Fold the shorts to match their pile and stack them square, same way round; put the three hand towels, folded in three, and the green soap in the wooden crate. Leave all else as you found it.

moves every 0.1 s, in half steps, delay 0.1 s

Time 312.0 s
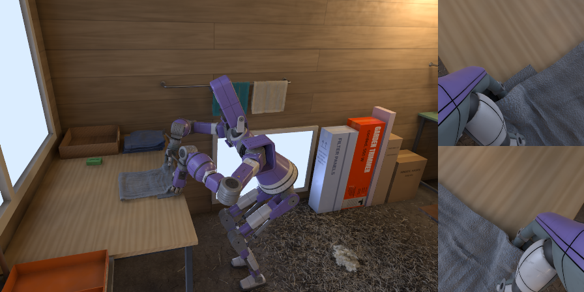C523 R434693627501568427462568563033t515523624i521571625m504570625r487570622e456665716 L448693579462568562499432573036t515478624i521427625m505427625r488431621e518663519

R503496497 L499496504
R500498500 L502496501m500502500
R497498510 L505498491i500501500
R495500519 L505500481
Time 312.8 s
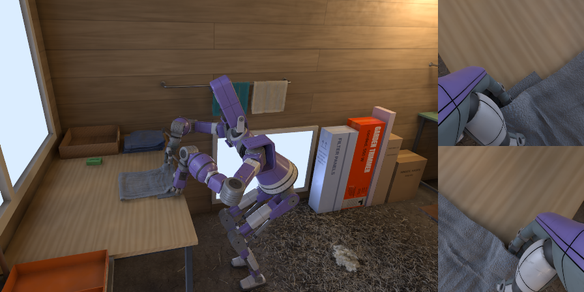C523 R433692632501568427462568563031t515523624i521570625m504570625r487571622e458665720 L449692575462568563499432574031t515477624i521430626m504430626r488430621e522663517

R491498535 L511498466
R491496533 L511494468
R492490529 L508490471
R491486527 L507488473
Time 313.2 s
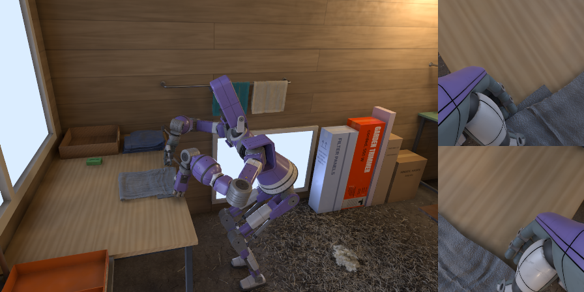C523 R431692639501568427462568563031t515523624i521570625m504570625r487571622e462664726 L452692568462568563499432573031t515477624i521430626m504430626r488430621e528662514

R492486523 L506486479
R496490515 L504488485
R498494508 L502494492
hold
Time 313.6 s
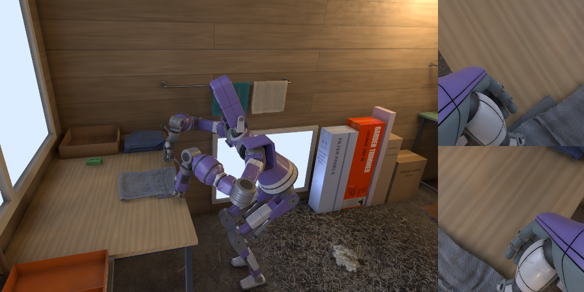C523 R429689644501568427462568563031t515523624i521570625m504570625r487571622e464663730 L453689563462568563499432573031t515477624i521430626m504430626r488430621e532661513

hold
R496498499502496501500t500498500i500502500m500502500r501502500 L496498501498502501500i500499500m500499500r500499500e498492499
R495494497503492503500t500492500i500508500m500508500r501508500e495490495 L492494500496506501500t500506500i500493500m500494500r500494500
R493494494505490505500t500488500i500512500m500512500r500512500 L490494499496510501500t500512500i500488500m500488500r500488500
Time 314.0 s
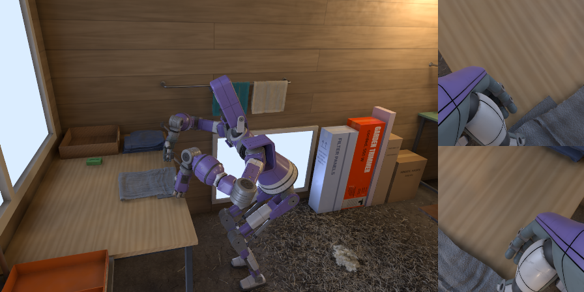C523 R429689644502569427460567562033t515523624i521571625m504571625r488572622e464662729 L452689562462569562501433574032t515477624i521430626m504430626r488429621e531660513

R491492494505490505500 L490494499494512500500i500489500r500489500
R489492493505490503500 L490492499491512502500
R487490493507488506500 L487490501491512502500
R487492493508484508500 L485492502491514502500
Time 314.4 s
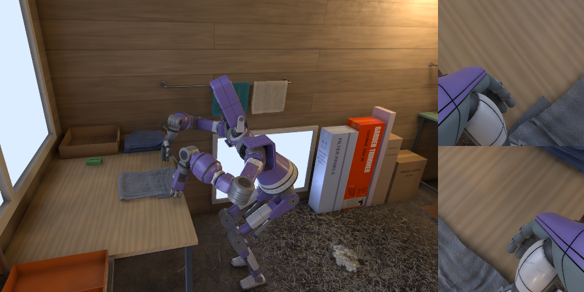C523 R427687643505571430454564562055t515512624i521582625m504582625r487583622e462661727 L451687562467571562507437577054t515488624i521418626m504419626r488418621e529659514

R486492490508482508500 L483490502489516501500
R485490488509482506500 L481490501489518503500
R485490488508482508500 L481490501487520503500
R485490488510480509500 L481490501487520503500
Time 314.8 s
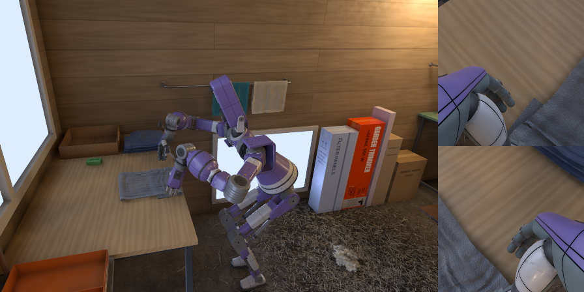C523 R424685641509576435443557559056t515511624i521582625m504582625r487583622e460660723 L447685563473576560518443580055t515488624i521418626m504418626r488417621e524659515

R483490487510480509500 L479490503487520503500
R483492485510478511500 L477492502487522503500
R481492485511478511500 L476492504484522504500
R482492483511476511500 L476494506484524504500
